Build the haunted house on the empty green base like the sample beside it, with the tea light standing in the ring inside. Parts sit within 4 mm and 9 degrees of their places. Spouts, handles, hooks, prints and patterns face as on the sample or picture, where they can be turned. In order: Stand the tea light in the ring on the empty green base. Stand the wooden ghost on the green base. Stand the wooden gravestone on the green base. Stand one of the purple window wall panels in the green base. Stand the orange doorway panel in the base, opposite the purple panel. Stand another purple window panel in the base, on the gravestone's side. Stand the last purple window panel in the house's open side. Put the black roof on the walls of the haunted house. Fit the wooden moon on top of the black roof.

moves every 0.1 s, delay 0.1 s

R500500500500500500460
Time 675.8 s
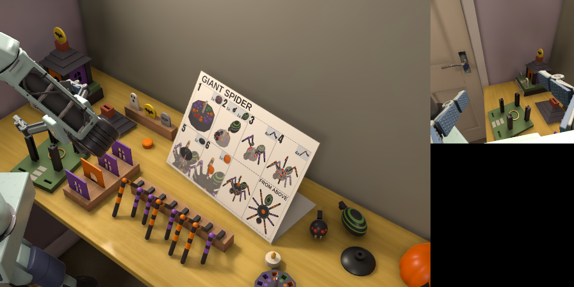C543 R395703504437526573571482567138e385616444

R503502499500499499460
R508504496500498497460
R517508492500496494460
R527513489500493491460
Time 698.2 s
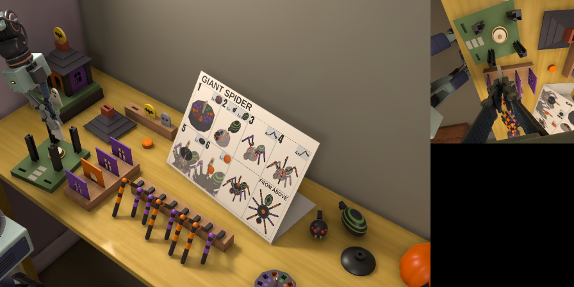C543 R386737516529594485549499587004e358617458

R482525475
R489534484500499501500e499502512
R494538492
R498538497
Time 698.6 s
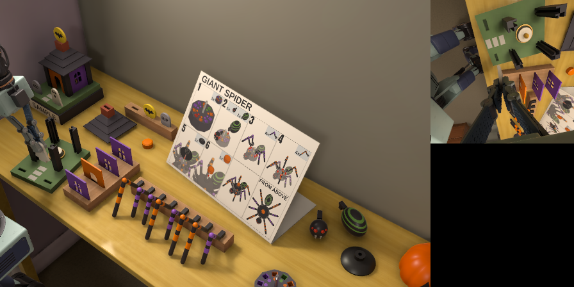C543 R381748508530594485547500588004e357618462

R499532500
R500522500
R500511500
hold
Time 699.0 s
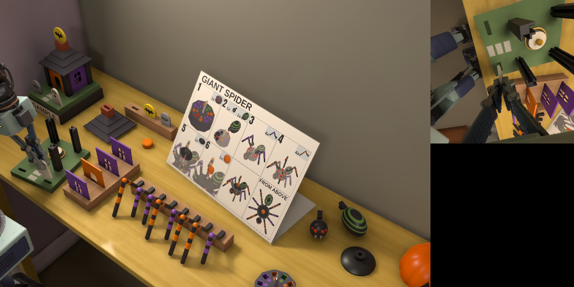C543 R381760508529594484547500588004e355621471

hold
hold
R500501501
R500504501499500499500
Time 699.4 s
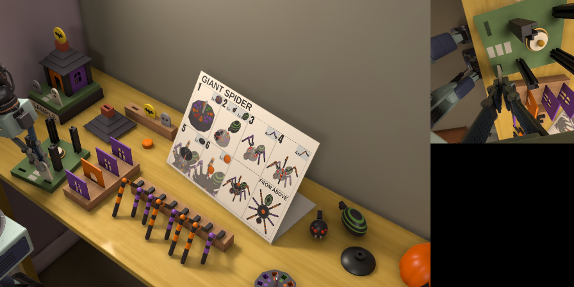C543 R381761508529594485547500588004e355621471

R500505501
R500505501
R500505501
R500505500
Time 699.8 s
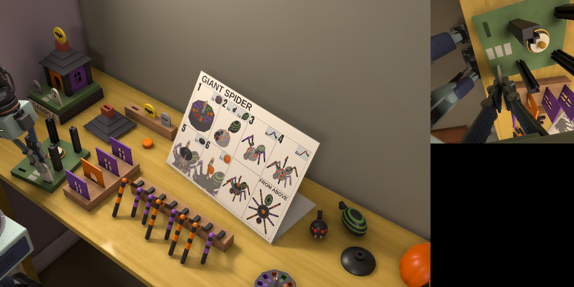C543 R381763508530594484547500588004e354622474

R499505500
R500505500
R500505500
R500505500
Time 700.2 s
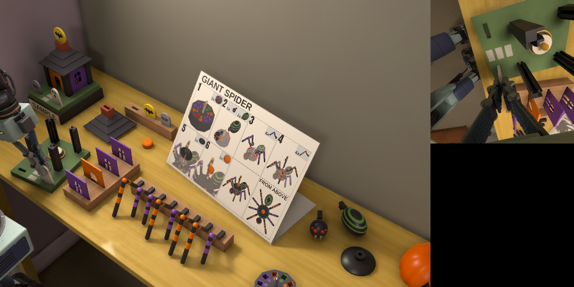C543 R381765508530594484547500588004e353623476

R500505500
R500505500
R500506500
hold
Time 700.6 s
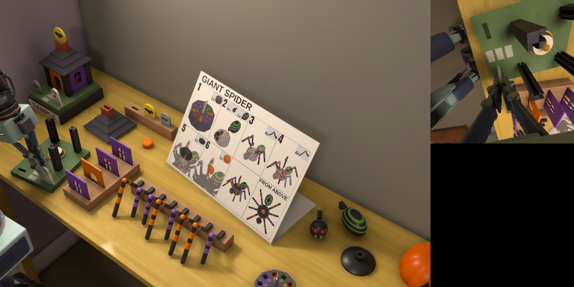C543 R381766508531594484547500588004e352624477

hold
R500503500
R500500500500500501514
hold
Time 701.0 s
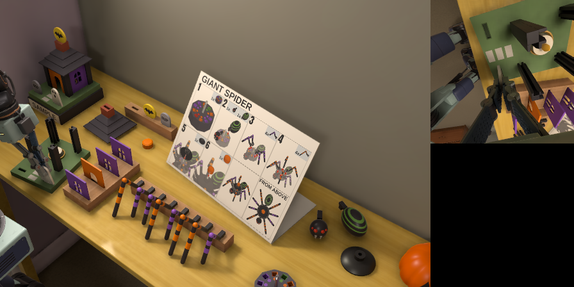C543 R381766508530594483547500588005e352624477

hold
hold
R500498500
R500493500
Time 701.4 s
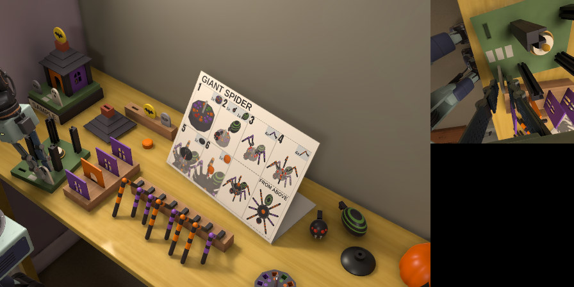C543 R381765508530594484547500588020e353623476

R501486500
R501474500
R502464502
R512462509
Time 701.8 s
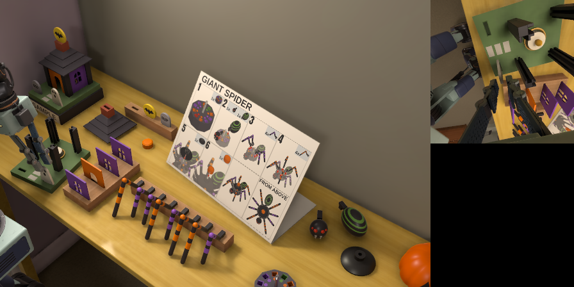C543 R381755509530594484547500588020e356619466

R525467517500502500500
R536482524
R542494529499503499500
R544499530499503499500
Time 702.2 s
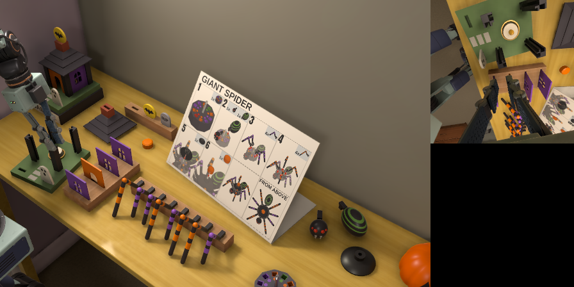C543 R397745520529594482551501586020e360620468

R544500530500503499500
R544500530501503499500
R544500531501502500500
R544500530500502500500
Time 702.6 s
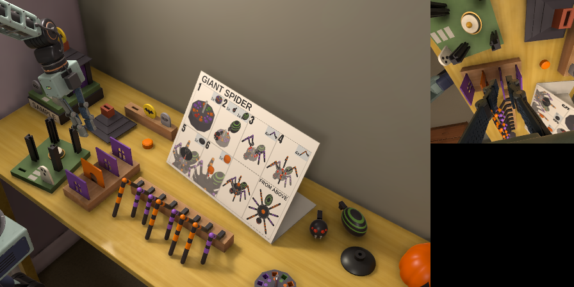C543 R417745534527594481554501584020e365626482

R543500530500503499500
R543501531501503499500
R544500530501502499500
R543500529501502499500
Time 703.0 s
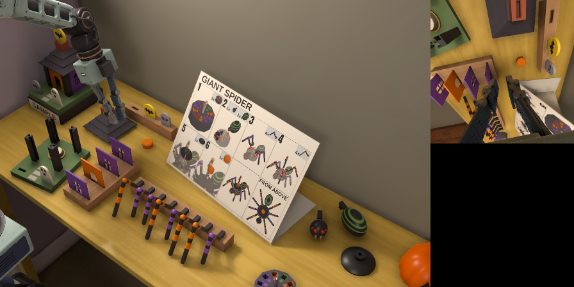C543 R436745547527594479558501581020e373636495

R542500530501502499500
R542500530500502499500
R542501529501503500500
R535508524501502500500
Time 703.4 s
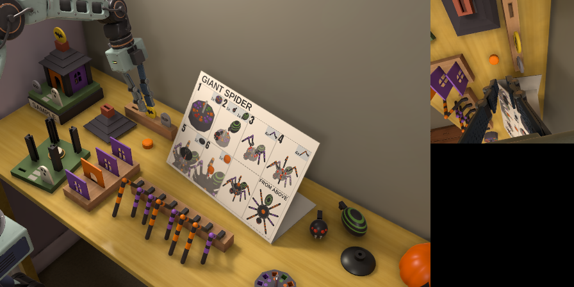C543 R454746560525594478562502579020e386650506

R528514519501501499500
R516516512
R506514505
R501507501
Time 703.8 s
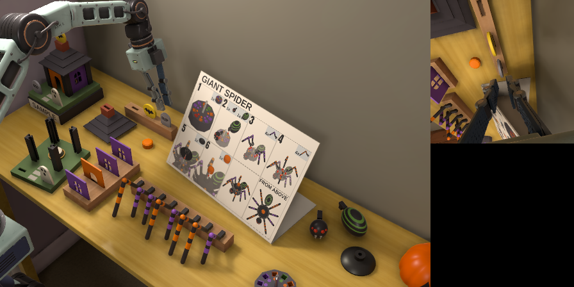C543 R460752564526594478562501578020e392661511

hold
hold
hold
R499506500
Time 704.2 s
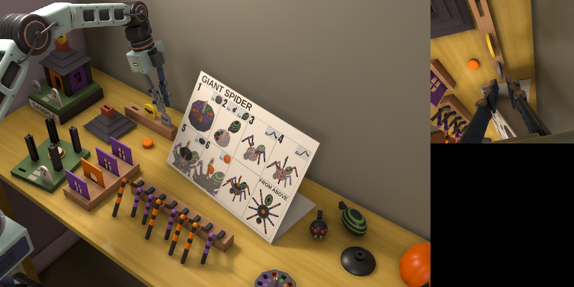C543 R460753564526594478562501578020e392661511

R499513500
R499519500
R500522500
R500517500
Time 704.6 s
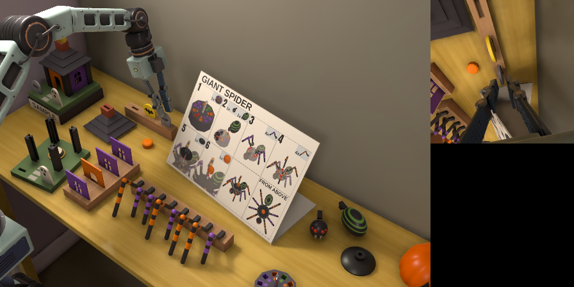C543 R460760564526594478562501578020e392664513

R500509500
hold
R500501500
R500500500500500500480
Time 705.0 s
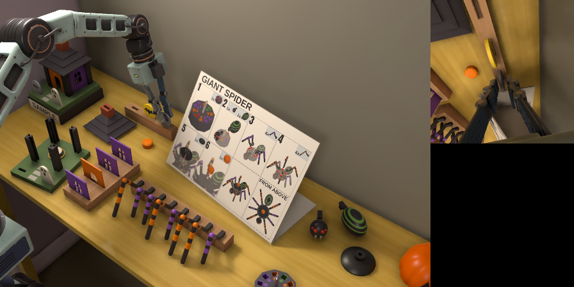C543 R460763564526594478562501578020e392665513

hold
hold
hold
hold
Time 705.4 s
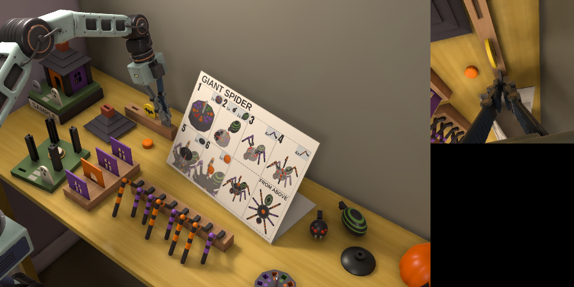C543 R460763564526594478562501578005e392665513

hold
R500499500
R500494500
R500488500
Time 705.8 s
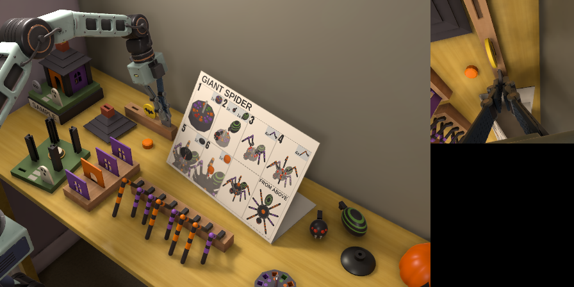C543 R460761564526594478562501578004e392664513

R500478500
R499470499
R493460497
R485457493500499500500
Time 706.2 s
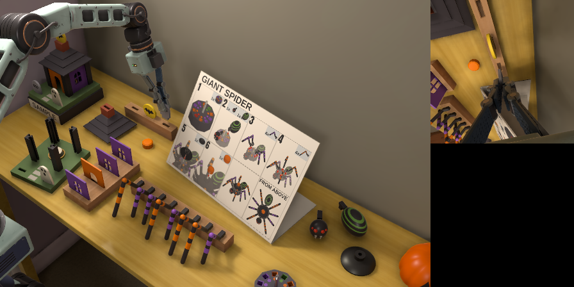C543 R459749563526594479562500578004e390658510

R472465487
R460477482499498500500
R453490480499498500500
R451498479499498501500
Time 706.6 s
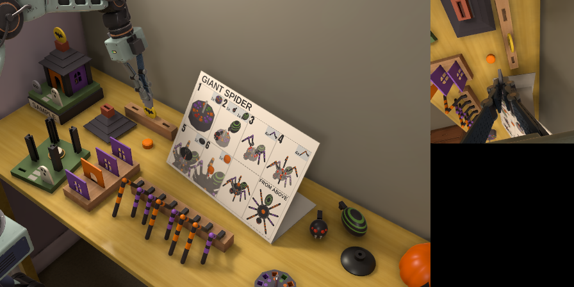C543 R440738555527594480559500581004e378642501

R451500478499498501500
R451500479500498501500
R451500479500498501500
R451500478499498500500
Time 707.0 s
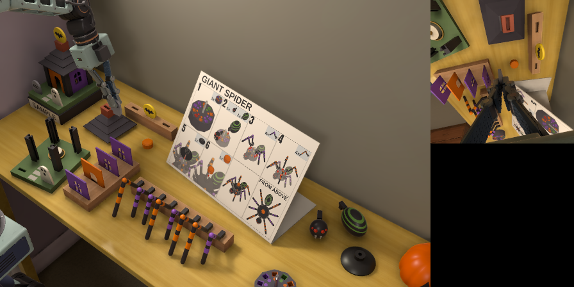C543 R421738547528594481556500583004e367631490

R451500479499498500500
R451500479499498501500
R451500479499498501500
R452500479499498501500
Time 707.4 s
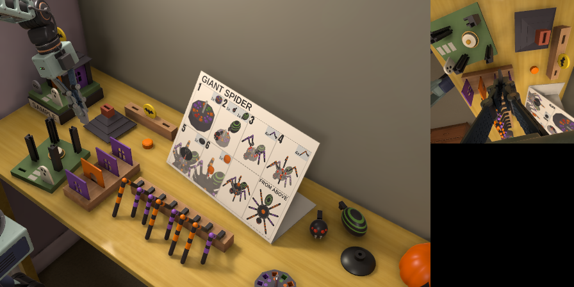C543 R397738536529594482553500585004e359624479

R451500479500498501500
R451500479500497501500
R451501479
R452502480499498501500
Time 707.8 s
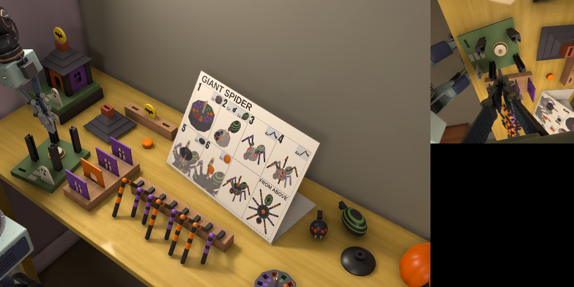C543 R378738528529594484550499587004e355620468

R457508481499498501500
R464516484499498501500
R473528489
R482537493
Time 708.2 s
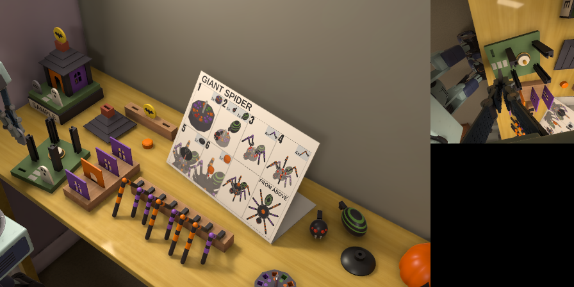C543 R362745521530594484547500588004e350620468

R492539497
R498538499
R500529500
R500518500
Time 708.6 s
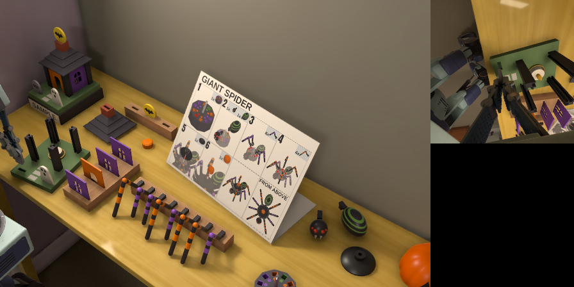C543 R360762520529594483548501588004e345625478

R500508500
hold
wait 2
R500501500
R500503500500499499500
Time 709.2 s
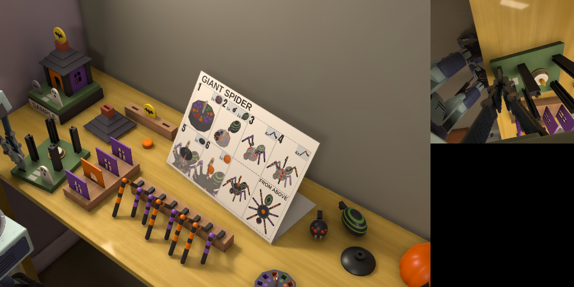C543 R360763520529594484548501588004e345626479

R500505500
R500505500
R500505501501500500500
R500505500
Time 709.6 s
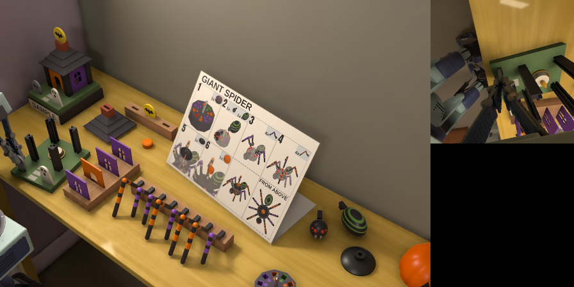C543 R360765520530594484547500588004e344627481

R500505500
R500506500
R500506500
R501506500
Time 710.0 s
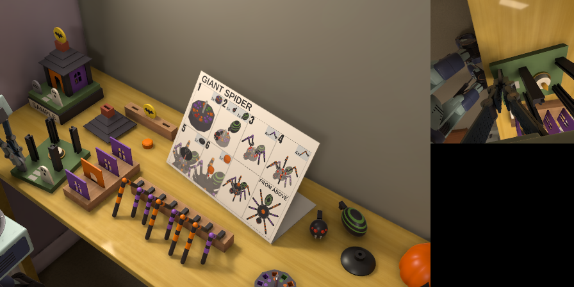C543 R360767520530594484547500588004e343628482

R501506500
R501506500
R501507500
hold
hold
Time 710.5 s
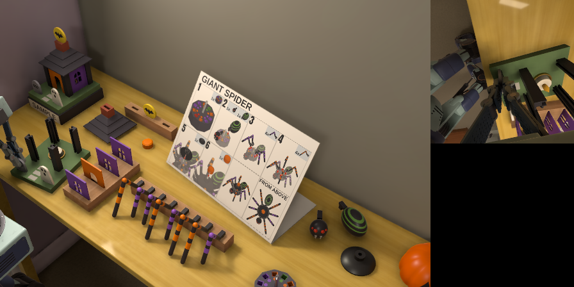C543 R360768520530594484547500588004e342629483

R501503500
R501500500500500500514
hold
hold
R500499500
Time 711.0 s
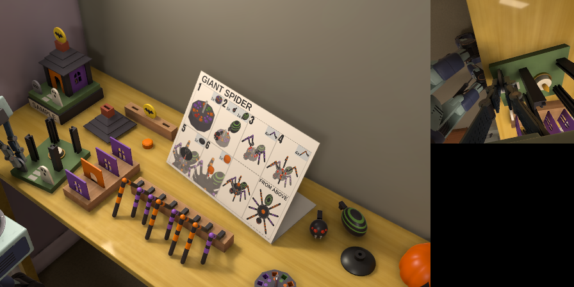C543 R360768520530594484547500588020e343629483

R500498500
R500494500
R500487500
R501475500
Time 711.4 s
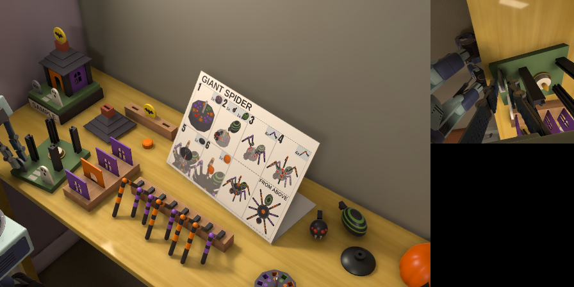C543 R360766520530594484547500588020e344627480

R504465500
R513461501500501500500
R525462503500502501500
R538474505500503501500
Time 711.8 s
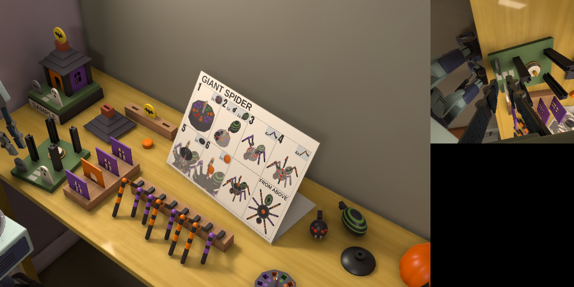C543 R364750520530594485547499588020e351621469

R547486506500503500500
R550496506500503500500
R550499506500504500500
R553500506500504500500
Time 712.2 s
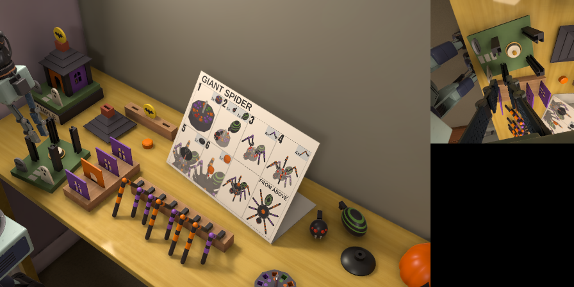C543 R387745523527595483553500585020e357620470

R552500507500503500500
R551500506501503500500
R551500506501503500500
R551500506501503500500
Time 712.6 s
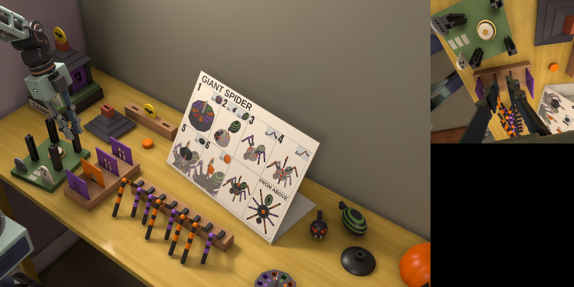C543 R407745525525595482556501583020e363623476

R549501507501503500500
R544504506500503500500
R536508504500502500500
R521511502
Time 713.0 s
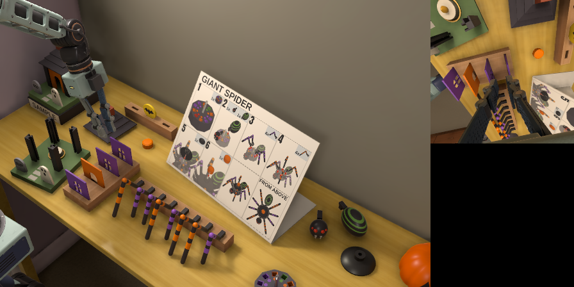C543 R427746528523595481560502580020e371628485

R508511501501501499500
R501507501
hold
hold
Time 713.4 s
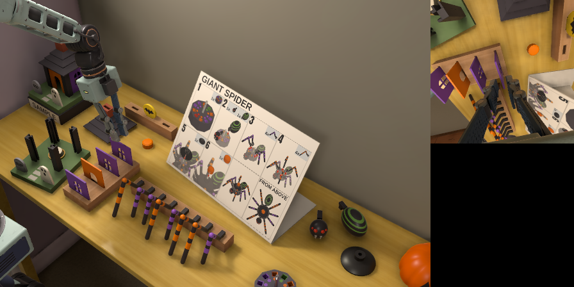C543 R431750529523596481561501579020e372629487

hold
R499504499
R499508498
R499514499500501501500
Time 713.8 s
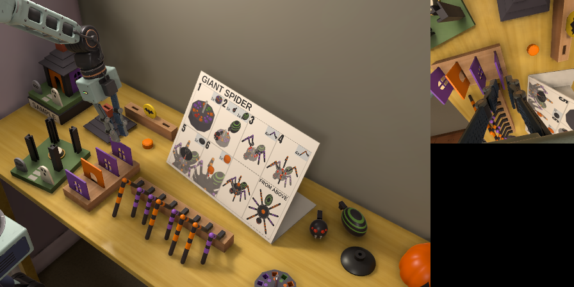C543 R431752528523595481561500579020e372630487

R500518499
R500518499
R500515500
R500510500
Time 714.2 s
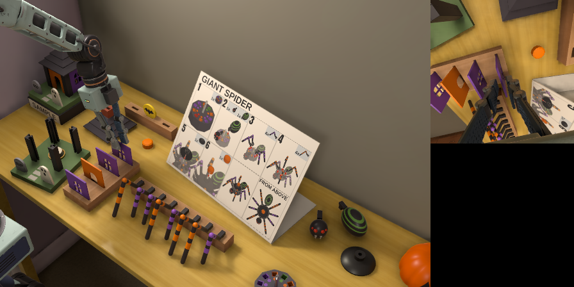C543 R431759528522596481562501578020e373633491

R500505500
R500502500
hold
hold
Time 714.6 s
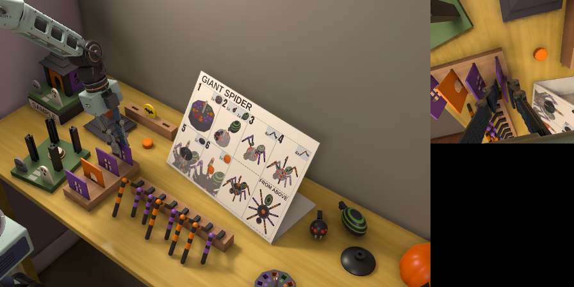C543 R431761528522596481562501578020e374633492

R500500500500500500480
hold
hold
hold
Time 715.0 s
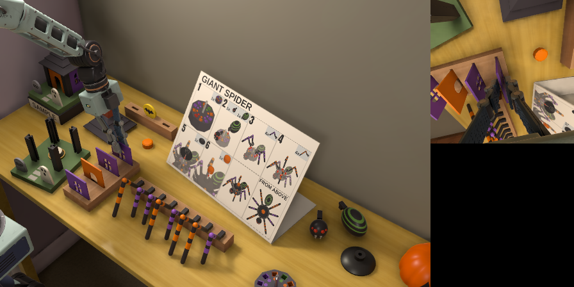C543 R431761528522596481562501578003e374633492

hold
hold
hold
hold
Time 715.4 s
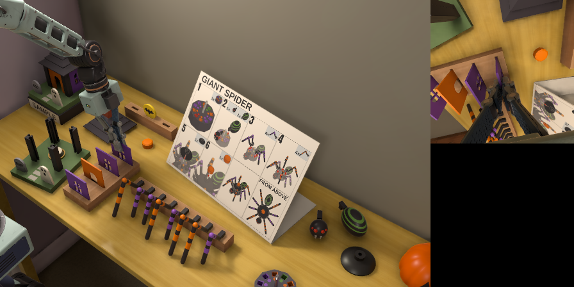C543 R431761528522596481562501578003e374633492

R500499500
R500495500
R500489500
R500484500
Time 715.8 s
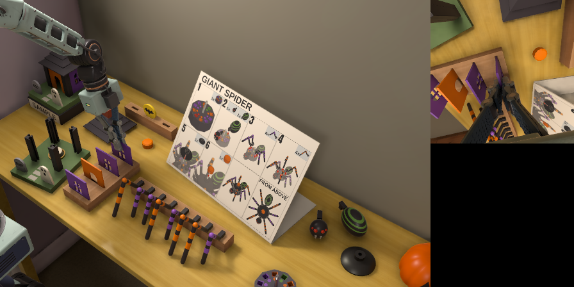C543 R431758528522596481562501578003e373632491

R499480500
R498474501
R496468501500499500500
R489463504
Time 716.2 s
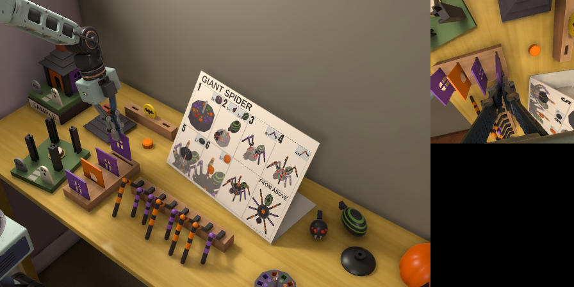C543 R430747528522596482561500579003e371628485

R480460507500498500500
R470466511500497500500
R462476514500496500500
R456488517499495500500
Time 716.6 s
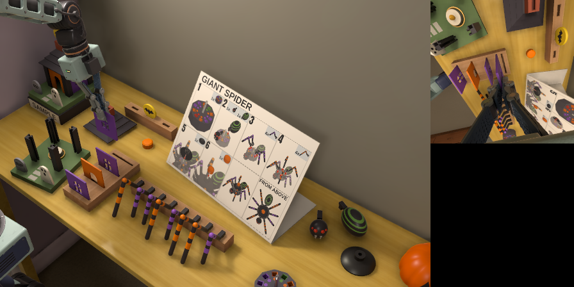C543 R418732533524596484558500582003e366623476

R454495518499494500500
R453499518500495500500
R454500518500495500500
R458500516500495500500
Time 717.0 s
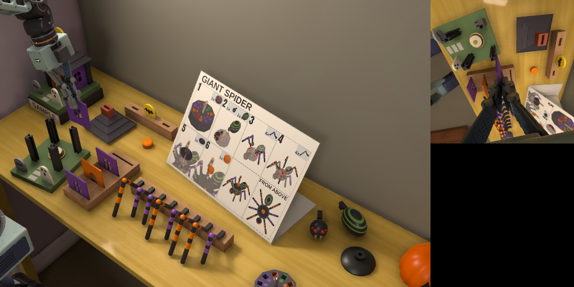C543 R398731541526595485551500586003e360623476

R464501513500496500500
R477504508
R490507504500499501500
R498506502
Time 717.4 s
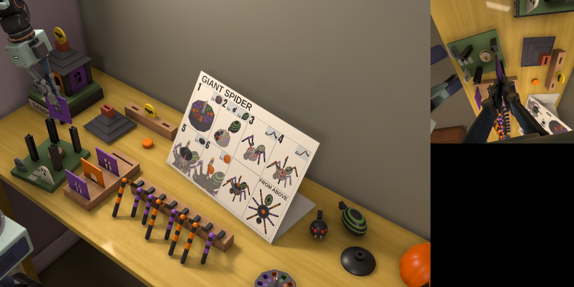C543 R387733545527595486547500588003e356624478

hold
hold
hold
R501503500
R501506500500499501500
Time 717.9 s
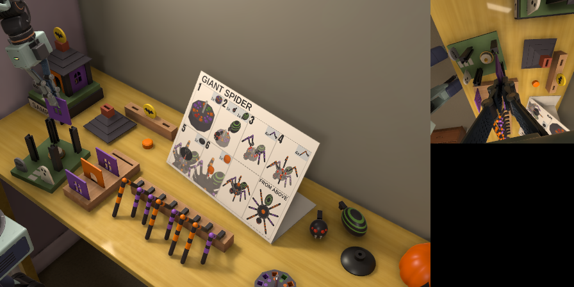C543 R387734545526596486547500588003e357624479

R500508500
R500509500
R500514500
R500519500
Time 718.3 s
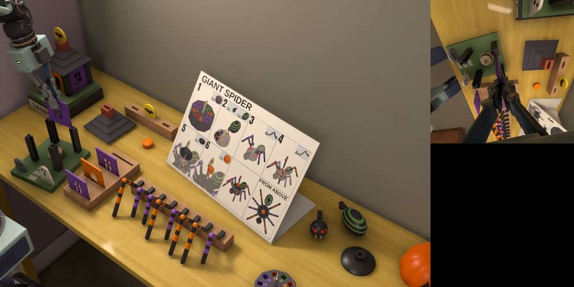C543 R387737545525596486547501589003e356625481

R500522500
R500524500
R500526500
R500525500
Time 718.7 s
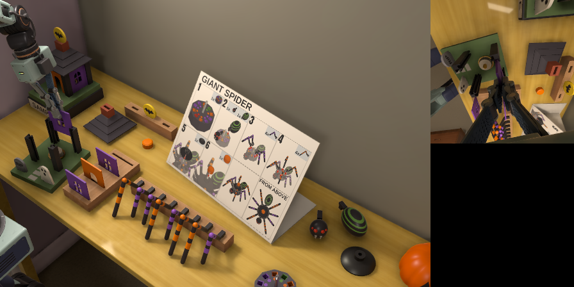C543 R387747545525596486547501589003e356628486

R500522500
R500518500
R500512500
R500508500
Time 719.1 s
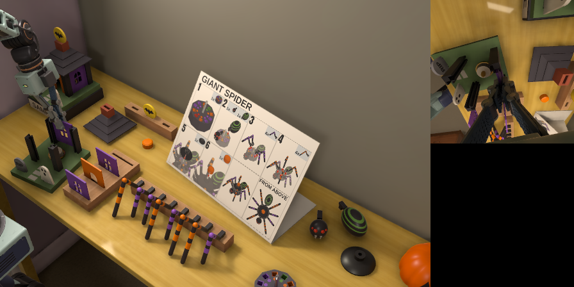C543 R387757545525596486547501588003e355631490

hold
hold
R500501500500500500512
hold
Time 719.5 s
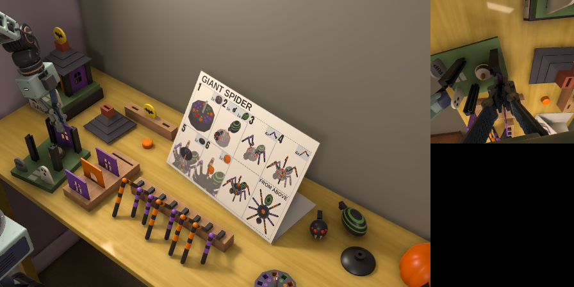C543 R387758545525596486547501588005e355632491

hold
hold
R500499500
R500494500
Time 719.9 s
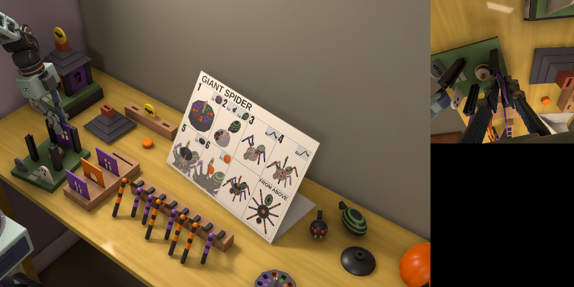C543 R387758545525596486547501588018e355632491

R500486500
R502475497
R507468491500501500500
R517477477500504500500
